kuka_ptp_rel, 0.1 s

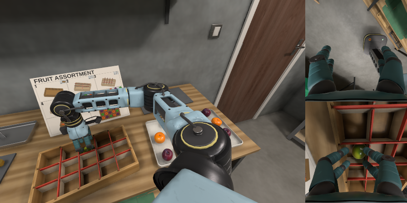R joints 71 50 -73 96 -102 94 81, 501 -236 70, 0 0 -100, -80 60 0, 31, tips 19 -24 131, 19 23 131, -19 24 131, -19 -23 131. L joints 28 120 -6 119 -55 97 -68, 321 385 297, 0 0 -100, 0 -100 0, 112, tips 19 66 131, 19 -66 131, -19 -66 131, -19 66 131. Torso joints 643. Base. Head -62 38. Camera 93 -76 557, 37 -70 -61, -89 -46 0

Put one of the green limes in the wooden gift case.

R: PTP_REL {A1 -0.09, A2 -0.03, A3 0.03, A4 0.03, A5 -0.04, A6 0.08, A7 1.30}
R: GRIP(23.1)
R: SET_thumb({thumb_x 0.0, thumb_y 1.7, thumb_z 0.0})
R: SET_index({index_x 0.0, index_y -1.8, index_z 0.0})
R: SET_middle({middle_x 0.0, middle_y -1.5, middle_z 0.0})
R: SET_ring({ring_x 0.0, ring_y 1.5, ring_z 0.0})
